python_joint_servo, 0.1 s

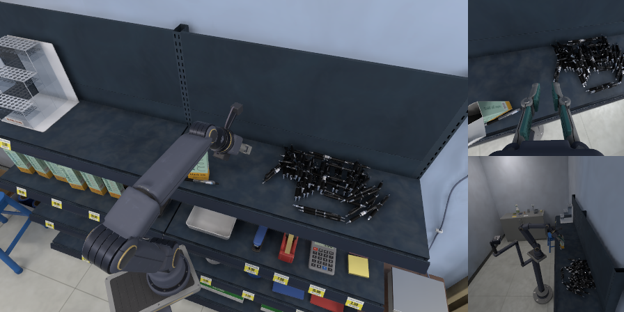R joints -52 -27 -18 116 -18 48 5, 426 134 189, 62 28 -73, 53 -84 12, 22. Camera 129 -401 807, 31 61 -73, 90 -44 1
arm.servo_j([-0.916, -0.468, -0.323, 2.020, -0.320, 0.840, 0.087])
arm.gripper.move(0.022)

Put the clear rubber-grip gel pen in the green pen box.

arm.servo_j([-0.919, -0.471, -0.374, 2.036, -0.175, 0.831, -0.191])
